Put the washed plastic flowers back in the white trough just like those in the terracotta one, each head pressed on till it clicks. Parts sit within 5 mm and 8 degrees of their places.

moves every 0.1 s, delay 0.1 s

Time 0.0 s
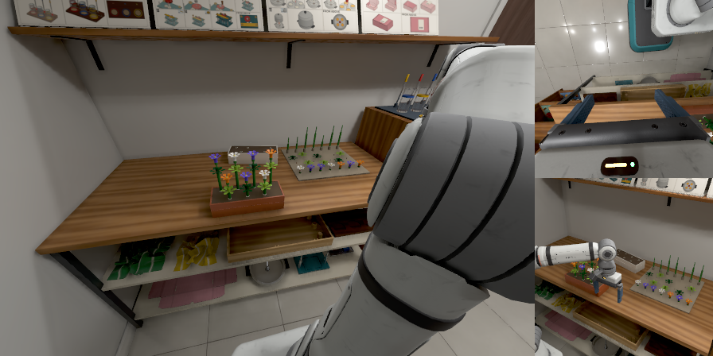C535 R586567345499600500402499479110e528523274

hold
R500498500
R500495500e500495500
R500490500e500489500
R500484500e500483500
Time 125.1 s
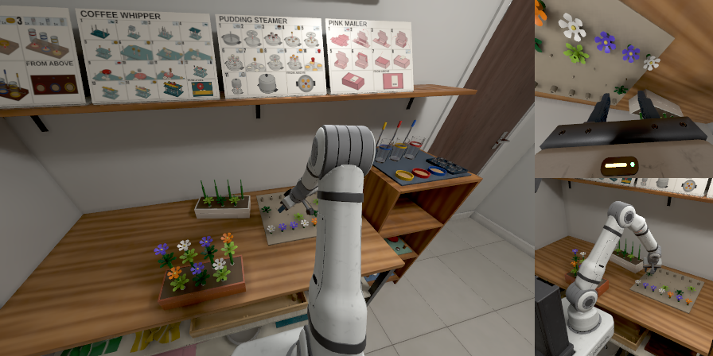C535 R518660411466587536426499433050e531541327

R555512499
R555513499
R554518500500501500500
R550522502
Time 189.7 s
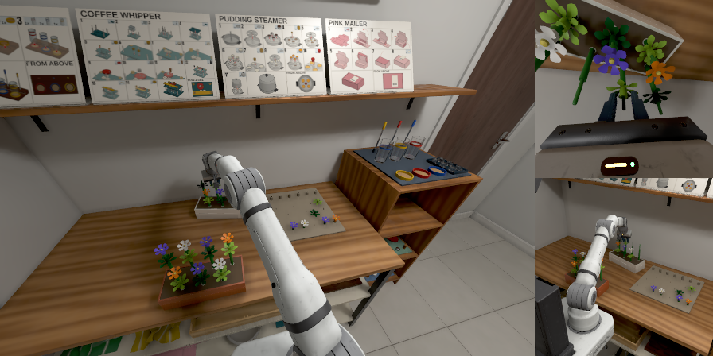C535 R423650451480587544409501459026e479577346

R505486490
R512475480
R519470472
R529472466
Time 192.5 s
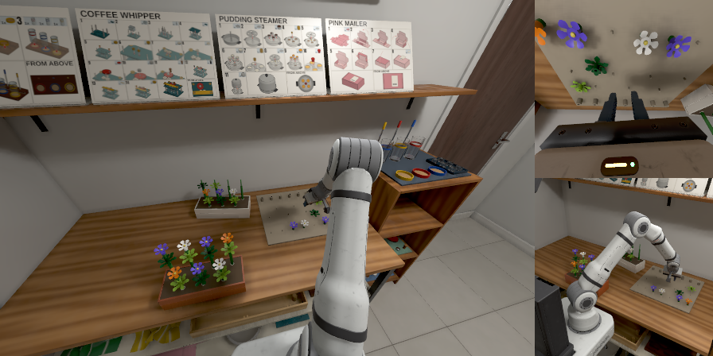C535 R551669429481587545408500461026e544553338

R526530512
R513523508
R504515505
R500507502
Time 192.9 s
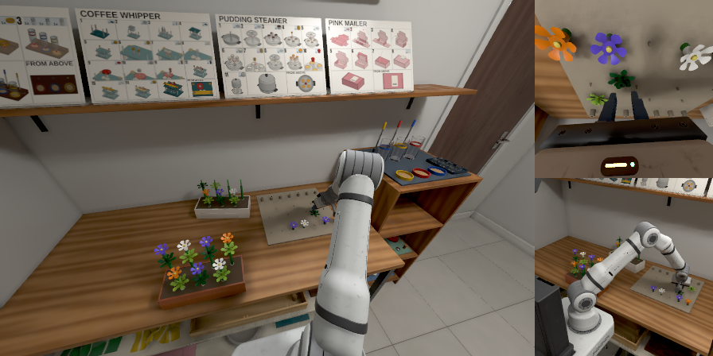C535 R563681433481587545408500461026e552563345

R499503501
R500501500
hold
hold
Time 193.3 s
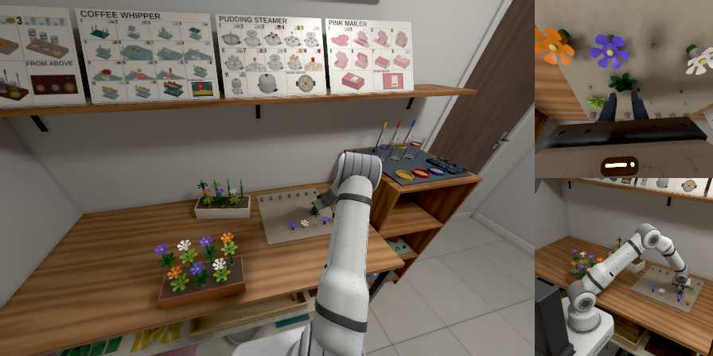C535 R563683434481587546408500461026e552565346

hold
R499503502
R499506504
R499511505
R499513504
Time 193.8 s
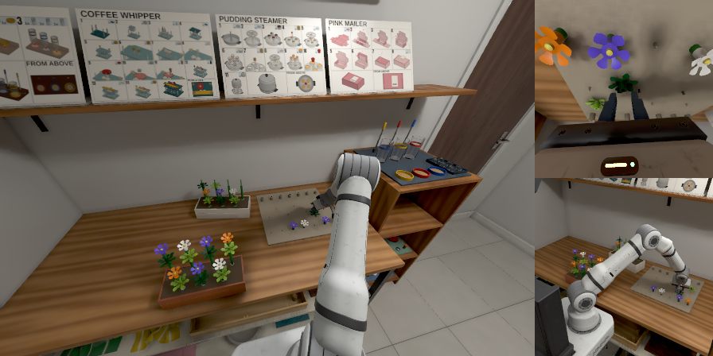C535 R563684435481587546408500461026e552566347

R499511502
R500507500
hold
R501501500
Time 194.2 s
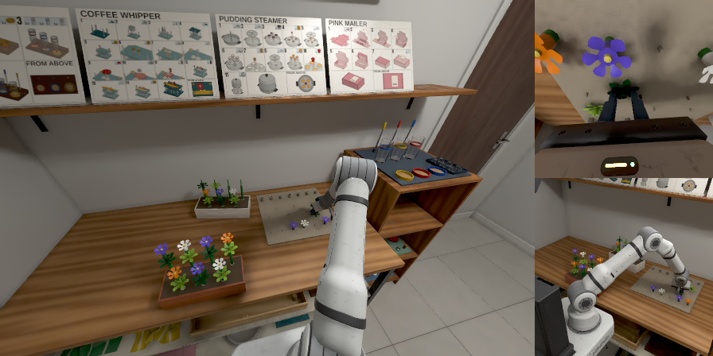C535 R563689436481587546408500461026e552569349

R500500500
R500500500500500500474
hold
hold
hold
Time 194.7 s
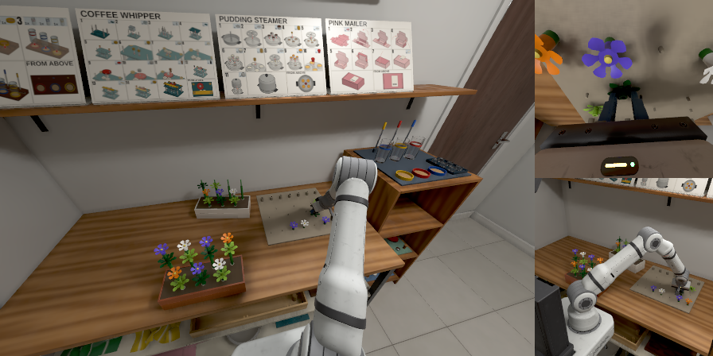C535 R563689436481587546408500461022e552570349

hold
hold
hold
hold
R500492500
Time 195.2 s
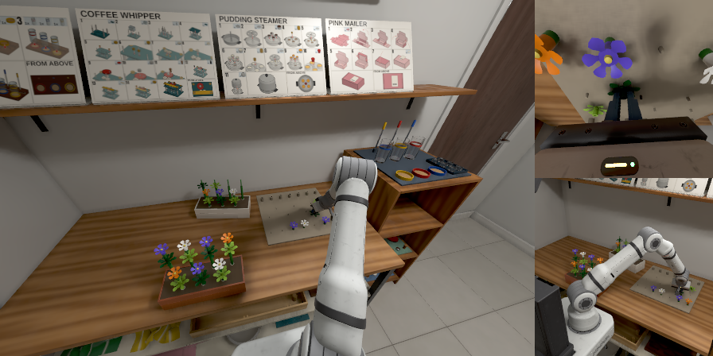C535 R563689436481587546408500461012e552570349

R498483500
R488471501
R477464502500498500500
R464462504500497500500
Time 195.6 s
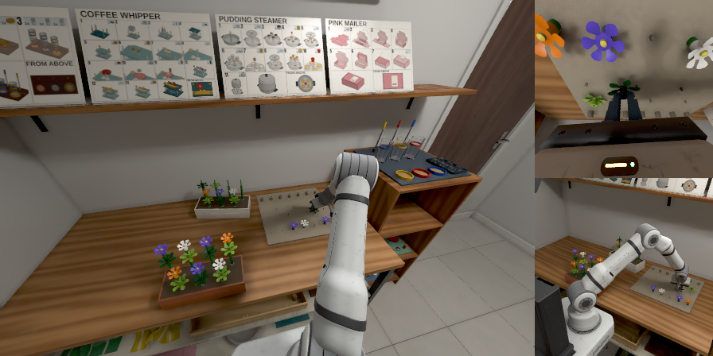C535 R560681436481587546408500461012e550565347

R456466505500496500500
R451470506500495500500
R449473506500494500500
R448475506500493501500
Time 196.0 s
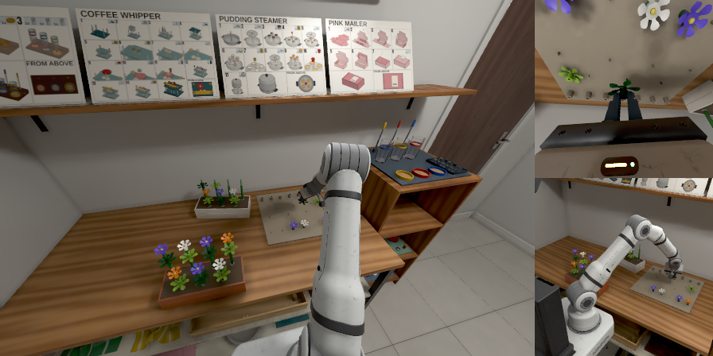C535 R542667438479587544411501455012e541557343

R447476506500493501500
R447477507500493500500
R447478506500493500500
R447478506500492500500
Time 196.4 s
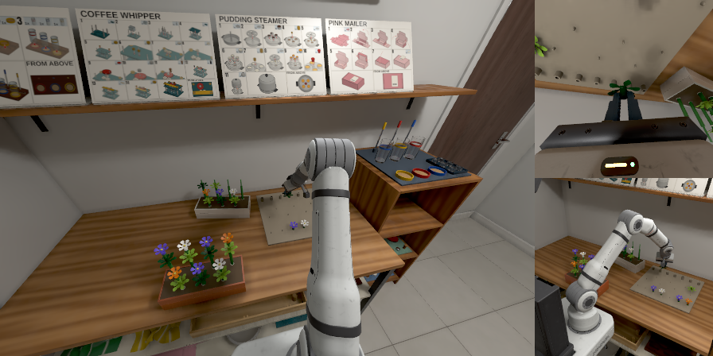C535 R522658441475587542415500448012e530553340

R447477506501492500500
R447478506501492500500
R447478506500493500500
R447478507500493500500
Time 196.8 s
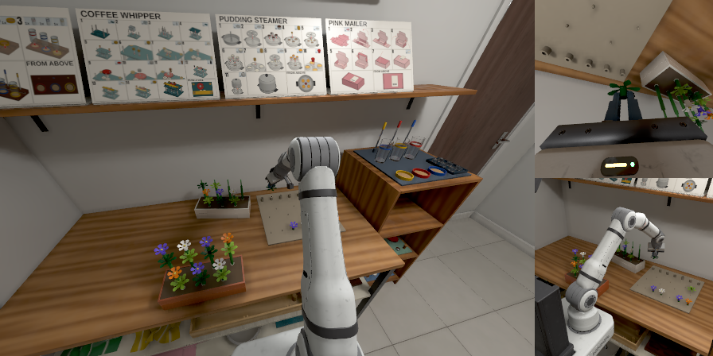C535 R497648444470587539422501438012e521551339

R447478506500493500500
R447479506500493501500
R447479506500493501500
R446480507500493500500
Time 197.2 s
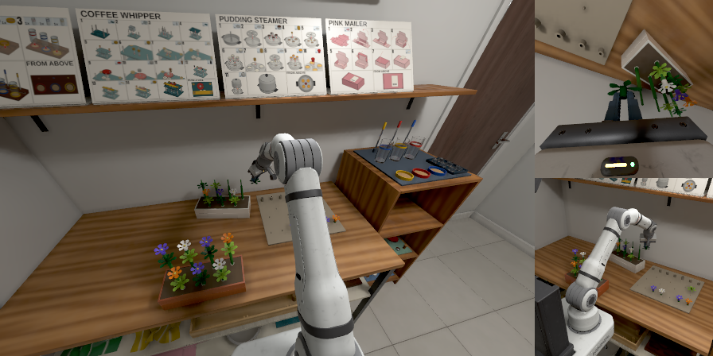C535 R475639447466587536428501430012e512553340

R446481506501494500500
R446484506501495500500
R448490506500496501500
R455500506500497501500
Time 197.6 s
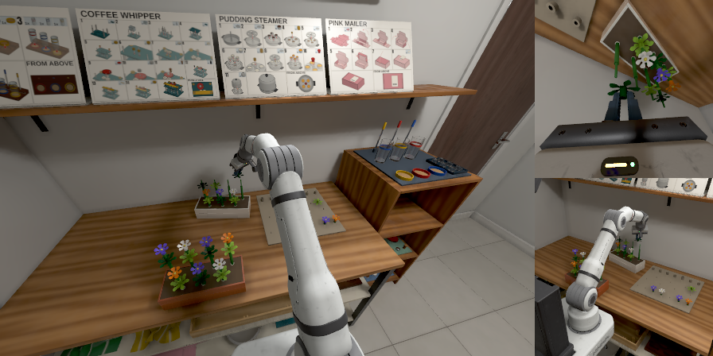C535 R452632449464587533435502424012e502558343

R465509505
R481511502
R493509501
R499506500
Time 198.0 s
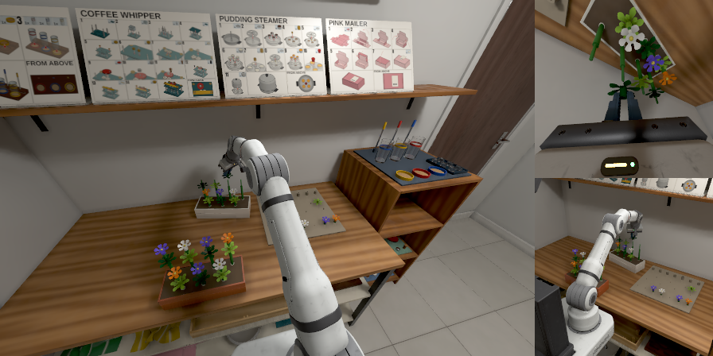C535 R440635451462587533436501423012e495566346

R500504500
R500502500
hold
hold
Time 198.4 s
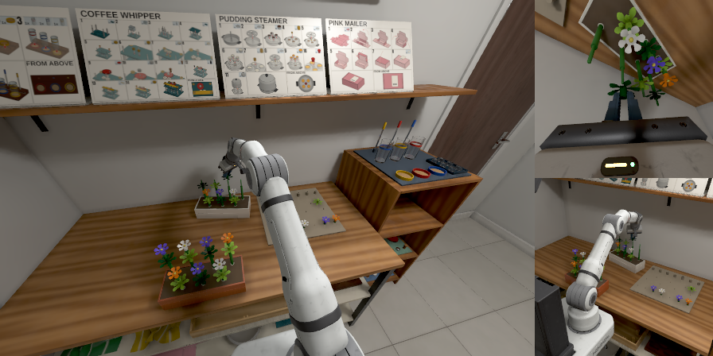C535 R440637451462587533436501423012e494566346

hold
R500501500
R500502500500499500500
R500504500
R500504500499499500500
R500504500
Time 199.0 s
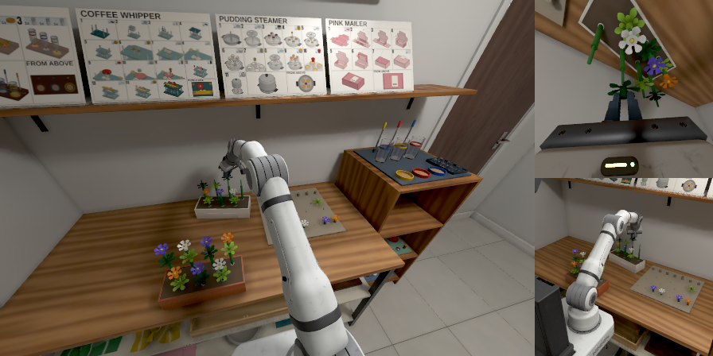C535 R440638451462587532437501423012e494567347

R500504500
R500505500
R500505500
hold
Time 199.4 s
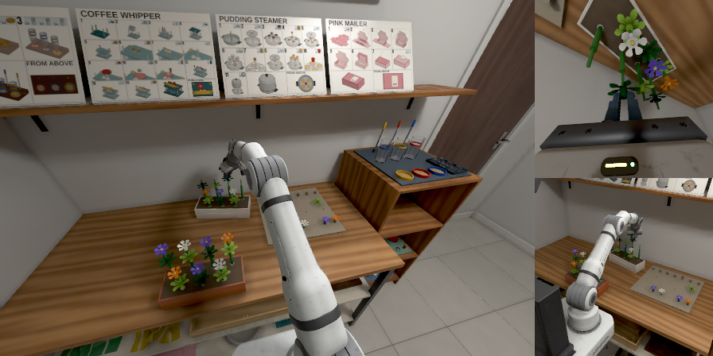C535 R440639451462587531437500422012e494568348

hold
hold
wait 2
R500504500
R500508500
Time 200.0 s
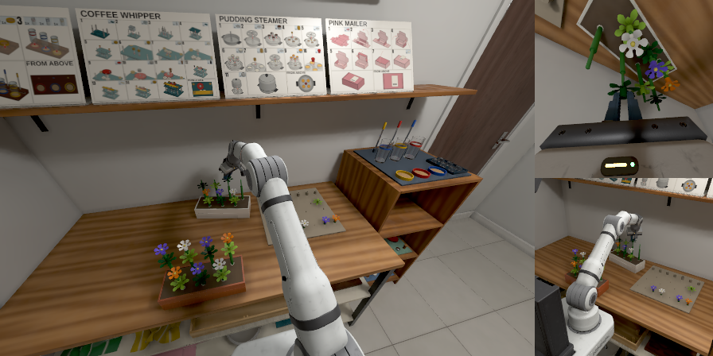C535 R440640451462587531437500422012e494568348

R500513500
R500516499
R500517499
R500516500
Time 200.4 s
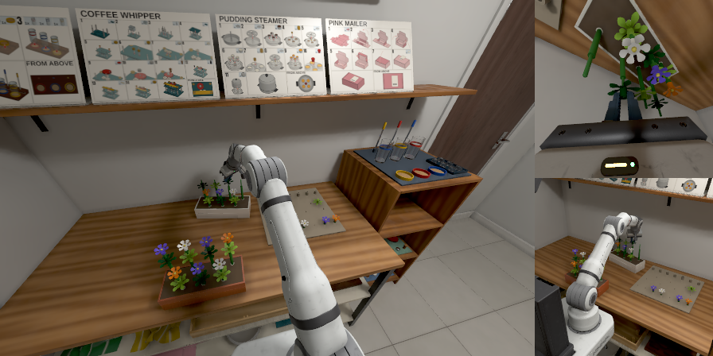C535 R440645451462587531437500422012e494570348

R500512500
R501508500500500500514
hold
R500501500
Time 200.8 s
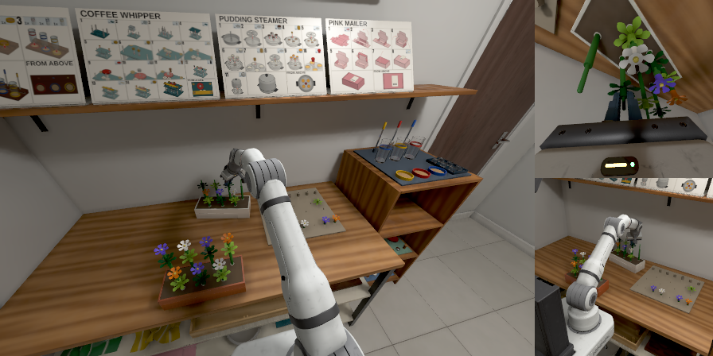C535 R440651451462587531437500422013e494571349

hold
hold
hold
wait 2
R504494496
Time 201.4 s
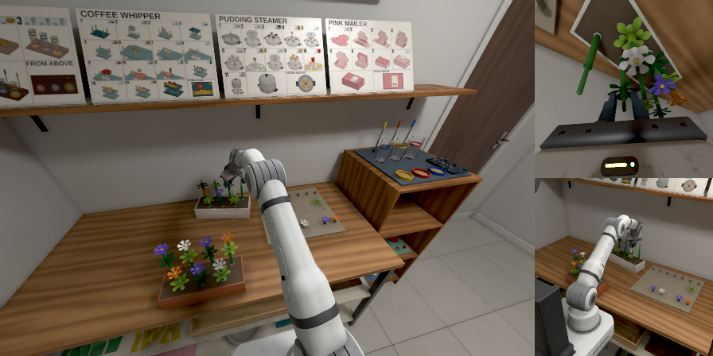C535 R440651451462587531437500422026e493572350

R509486493
R518475487
R527469482500501500500
R537472479500502500500
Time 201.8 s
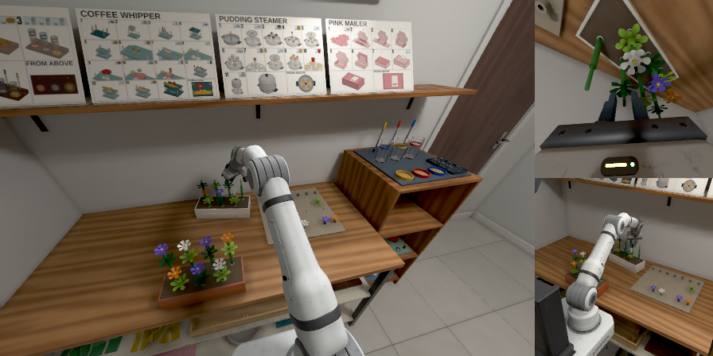C535 R444646448462587531437500422026e496566346

R545481479500503500500
R551495483499504500500
R553506487499504500500
R554514492499504499500
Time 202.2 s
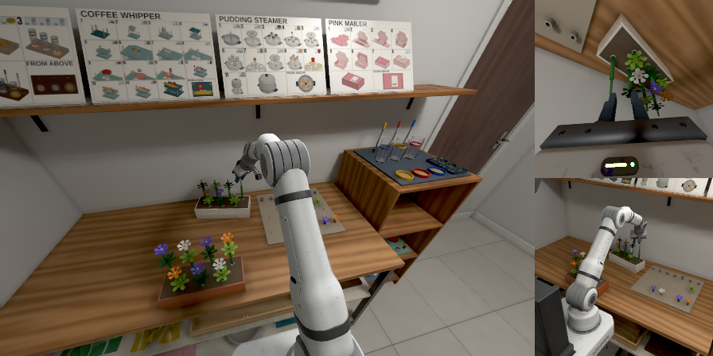C535 R461638440463587533434500425026e506552337

R554516496500505499500
R555516500500505500500
R555516502500505500500
R555516504500505500500
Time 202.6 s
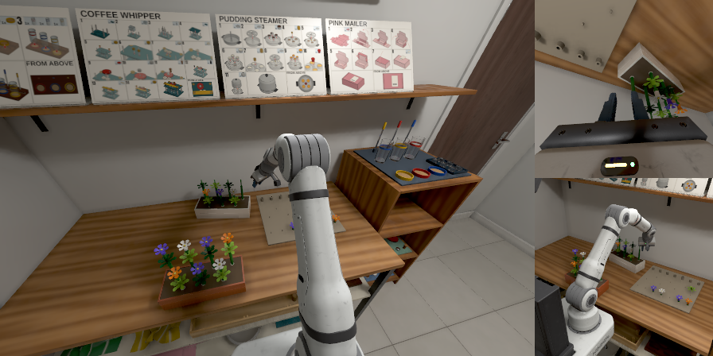C535 R484644438465587536429500430026e515549336

R554516506500506499500
R555516507500506499500
R555516509500506500500
R554516510500506500500
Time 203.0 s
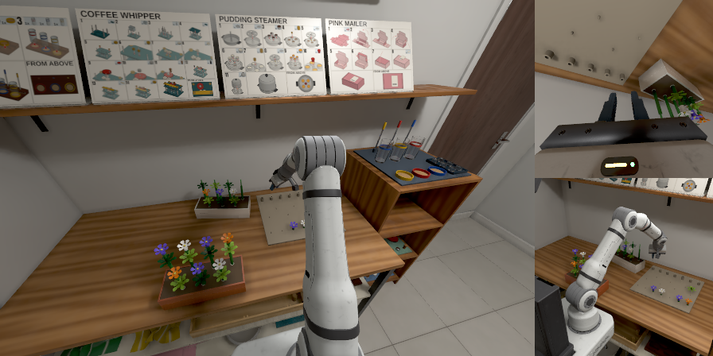C535 R507651440468587538424501435026e525551339

R554517510500506500500
R553516511500506500500
R554516511500506500500
R554516512500505499500
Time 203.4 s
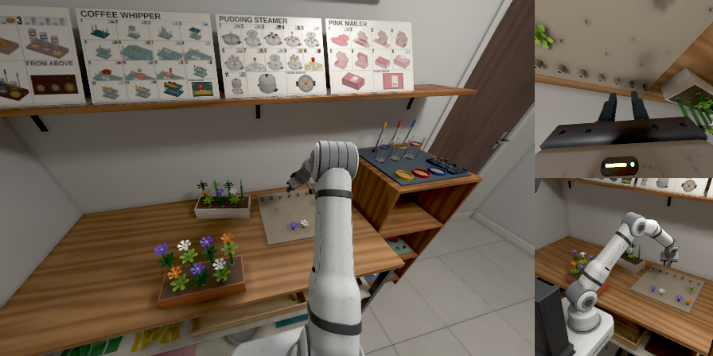C535 R529657445471587540418500442026e535556343

R553516512500505499500
R552518512500505500500
R552520513500505500500
R550523514500504500500
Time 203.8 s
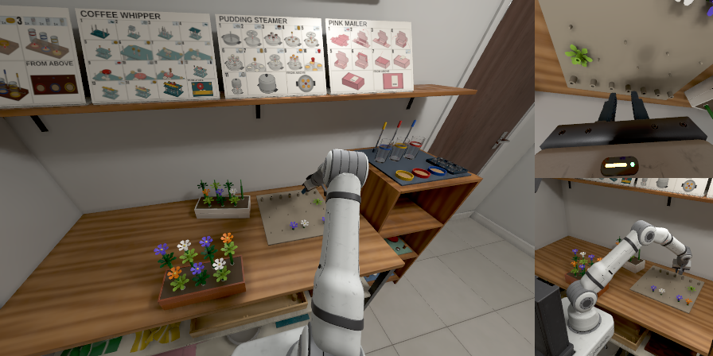C535 R552664450474587542415500448026e546565348

R546526514500504499500
R536530513
R524530512501502500500
R512523508
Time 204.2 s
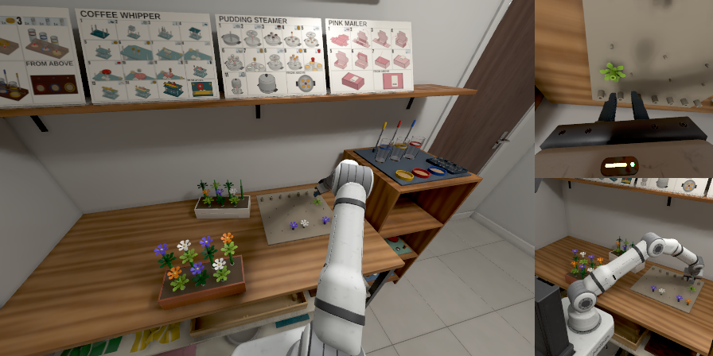C535 R570675455477587543412500452026e555579354

R504514505
R500506502
R499504501
hold
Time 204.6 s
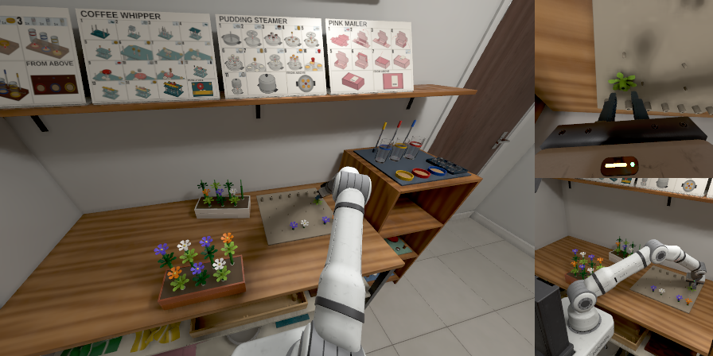C535 R574683458477587544412500453026e558586356

R500500500
hold
hold
R499502502
R498506503
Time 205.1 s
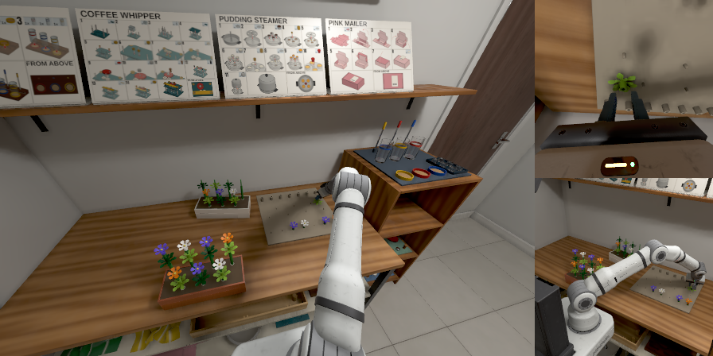C535 R574683458477587544412500453026e557586357

R498510504
R499512503
R499511502
R499507500
